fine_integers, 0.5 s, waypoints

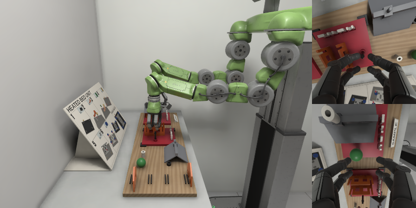R 557 -233 156, 0 0 -100, -100 3 0, 59, tips 18 -38 147, 18 37 147, -18 38 147, -18 -38 147. L 582 25 123, 0 -2 -100, 30 95 -2, 16, tips 18 16 146, 18 -17 146, -18 -16 146, -18 16 146. Base. Camera 596 977 582, -2 -94 -33, -100 2 -1
55732,-23331,15579,-21807,22575,38,5899,1837,-3758,14664,1842,3741,14676,-1842,3759,14676,-1842,-3756,14669,58233,2543,12347,-4745,-31044,268,1636,1799,1583,14591,1842,-1653,14633,-1842,-1616,14631,-1842,1625,14621,0,0,0

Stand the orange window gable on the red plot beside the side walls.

55720,-23393,15560,-21792,22615,-18,5951,1837,-3780,14666,1842,3777,14679,-1842,3796,14679,-1842,-3767,14663,61939,15710,12868,-12748,-28734,96,1637,1796,1593,14591,1842,-1664,14628,-1842,-1665,14626,-1842,1592,14613,-36,-42,0
